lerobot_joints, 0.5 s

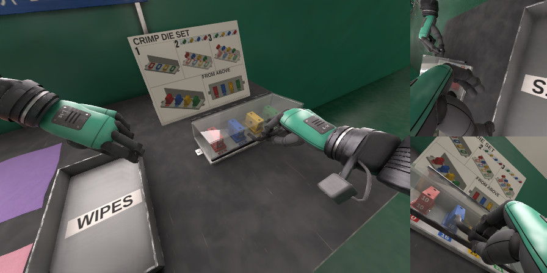R joints 69 73 -57 141 36 -37 48, 503 -80 69, 42 32 -85, 67 52 53, 0, tips 16 44 123, 23 53 125, 5 50 124, -10 43 56, -22 42 51. L joints 97 106 -62 137 130 -68 -66, 370 256 101, 26 0 -97, 0 100 0, 48, tips 15 -15 124, 24 -78 126, 7 -78 125, -10 -41 66, -21 -39 60. Torso joints 112. Base. Head 12 28. Camera 225 19 340, 67 18 -72, 20 -98 -7
{"right_j1.pos": 68.9, "right_j2.pos": 72.7, "right_j3.pos": -56.6, "right_j4.pos": 141.2, "right_j5.pos": 35.7, "right_j6.pos": -37.4, "right_j7.pos": 47.5, "right_grip.pos": 0, "right_thumb_x.pos": 15.9, "right_thumb_y.pos": 44.2, "right_thumb_z.pos": 123.2, "right_index_x.pos": 23.4, "right_index_y.pos": 52.6, "right_index_z.pos": 125.1, "right_middle_x.pos": 5.3, "right_middle_y.pos": 49.6, "right_middle_z.pos": 123.8, "right_ring_x.pos": -10.2, "right_ring_y.pos": 42.7, "right_ring_z.pos": 56.0, "right_little_x.pos": -22.0, "right_little_y.pos": 42.2, "right_little_z.pos": 50.8, "left_j1.pos": 96.8, "left_j2.pos": 106.3, "left_j3.pos": -62.3, "left_j4.pos": 136.9, "left_j5.pos": 129.6, "left_j6.pos": -68.3, "left_j7.pos": -65.7, "left_grip.pos": 50, "left_thumb_x.pos": 15.4, "left_thumb_y.pos": -15.1, "left_thumb_z.pos": 124.3, "left_index_x.pos": 23.9, "left_index_y.pos": -78.1, "left_index_z.pos": 125.6, "left_middle_x.pos": 6.7, "left_middle_y.pos": -78.3, "left_middle_z.pos": 125.3, "left_ring_x.pos": -9.9, "left_ring_y.pos": -40.6, "left_ring_z.pos": 65.8, "left_little_x.pos": -21.0, "left_little_y.pos": -38.7, "left_little_z.pos": 59.5, "t1.pos": 112.3, "forward.pos": 0.0, "left.pos": 0.0, "turn_left.pos": 0.0, "pan.pos": 12.0, "tilt.pos": 27.9}

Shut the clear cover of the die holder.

{"right_j1.pos": 67.4, "right_j2.pos": 72.8, "right_j3.pos": -56.6, "right_j4.pos": 141.0, "right_j5.pos": 33.4, "right_j6.pos": -36.3, "right_j7.pos": 48.5, "right_grip.pos": 0, "right_thumb_x.pos": 16.9, "right_thumb_y.pos": 56.9, "right_thumb_z.pos": 118.1, "right_index_x.pos": 21.6, "right_index_y.pos": 45.3, "right_index_z.pos": 122.4, "right_middle_x.pos": 5.2, "right_middle_y.pos": 45.2, "right_middle_z.pos": 121.7, "right_ring_x.pos": -10.6, "right_ring_y.pos": 42.2, "right_ring_z.pos": 55.8, "right_little_x.pos": -21.4, "right_little_y.pos": 41.3, "right_little_z.pos": 51.2, "left_j1.pos": 96.8, "left_j2.pos": 106.3, "left_j3.pos": -62.2, "left_j4.pos": 136.8, "left_j5.pos": 129.6, "left_j6.pos": -68.3, "left_j7.pos": -65.6, "left_grip.pos": 51, "left_thumb_x.pos": 15.5, "left_thumb_y.pos": -14.4, "left_thumb_z.pos": 124.0, "left_index_x.pos": 23.8, "left_index_y.pos": -78.6, "left_index_z.pos": 125.7, "left_middle_x.pos": 6.7, "left_middle_y.pos": -78.4, "left_middle_z.pos": 125.3, "left_ring_x.pos": -9.9, "left_ring_y.pos": -40.6, "left_ring_z.pos": 65.9, "left_little_x.pos": -20.7, "left_little_y.pos": -38.7, "left_little_z.pos": 59.6, "t1.pos": 111.9, "forward.pos": 0.1, "left.pos": 0.1, "turn_left.pos": 0.0, "pan.pos": 12.0, "tilt.pos": 27.9}
